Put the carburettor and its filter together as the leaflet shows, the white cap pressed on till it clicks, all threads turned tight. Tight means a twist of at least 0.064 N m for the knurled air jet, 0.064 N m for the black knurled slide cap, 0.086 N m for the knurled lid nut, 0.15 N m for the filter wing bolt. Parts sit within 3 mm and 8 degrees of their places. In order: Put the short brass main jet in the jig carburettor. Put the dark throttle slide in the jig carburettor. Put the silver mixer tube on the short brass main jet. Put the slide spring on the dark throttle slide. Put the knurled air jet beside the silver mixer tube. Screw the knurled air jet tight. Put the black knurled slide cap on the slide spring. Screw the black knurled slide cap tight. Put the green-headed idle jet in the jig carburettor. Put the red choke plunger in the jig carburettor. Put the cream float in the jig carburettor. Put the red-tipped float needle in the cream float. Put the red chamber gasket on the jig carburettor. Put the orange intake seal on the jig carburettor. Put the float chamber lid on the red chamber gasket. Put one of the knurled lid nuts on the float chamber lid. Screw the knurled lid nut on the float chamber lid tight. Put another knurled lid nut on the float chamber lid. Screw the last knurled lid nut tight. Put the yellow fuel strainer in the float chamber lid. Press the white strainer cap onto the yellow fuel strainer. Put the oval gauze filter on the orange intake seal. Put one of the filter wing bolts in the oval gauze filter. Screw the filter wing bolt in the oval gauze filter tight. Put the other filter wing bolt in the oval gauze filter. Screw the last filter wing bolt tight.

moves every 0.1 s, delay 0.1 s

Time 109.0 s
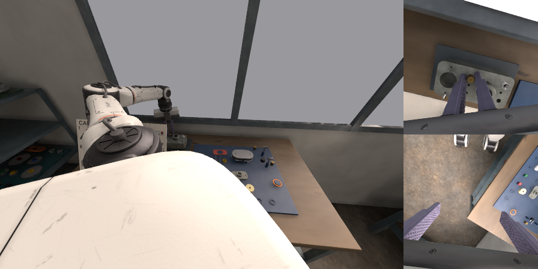C538 R587545260500600500466500594128e572490188 L454630412500600500595500530019e428543344 E570538

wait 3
L500493500
L502486499
L511482496500499500500
L523480493500499500515
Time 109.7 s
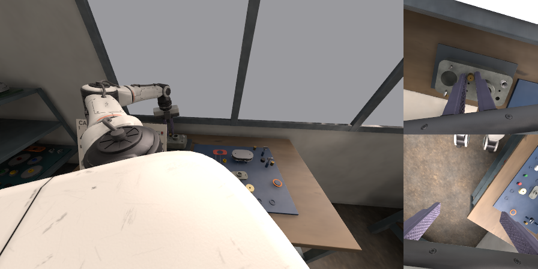C538 R587545260500600500466500594128e572490188 L454627412500600500595500530019e427543344 E570538

L537484490500498500500
L548490487500497500500
L552494486499497500500
L552496485499497500500
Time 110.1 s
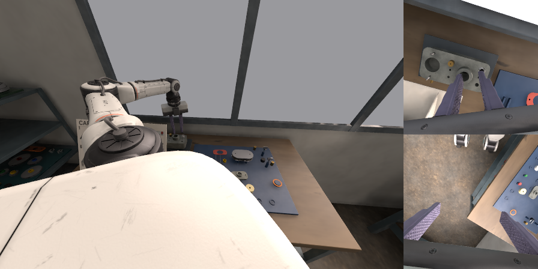C538 R587545260500600500466500594128e572490188 L470620408500600501594500533034e429541345 E570538

L552498485500498500500
L552499485500498500500
L553500486500497499500
L552501486500497499500
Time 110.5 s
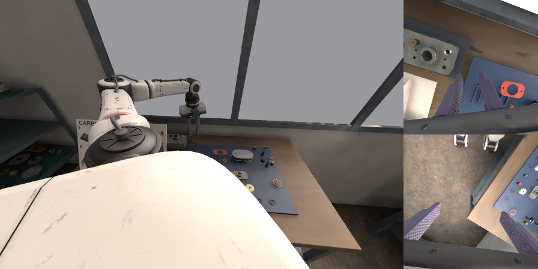C538 R587545260500600500466500594128e572490188 L493619401499600500593500537034e438541351 E570538

L552502485500497500500
L552503485500497500500
L552503485
L552503486500498499500
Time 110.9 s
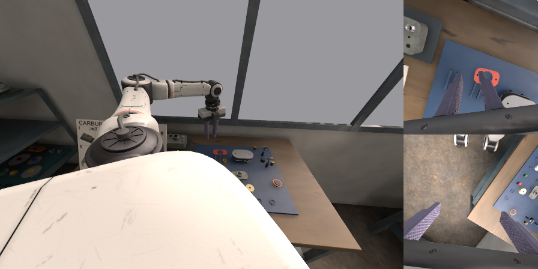C538 R587545260500600500466500594128e572490188 L516620394499600501591500541034e452541357 E570538

L552504486500497499500
L552505485500497500500e543501506
L552505485500497500500e545499503
L552505486500497499500
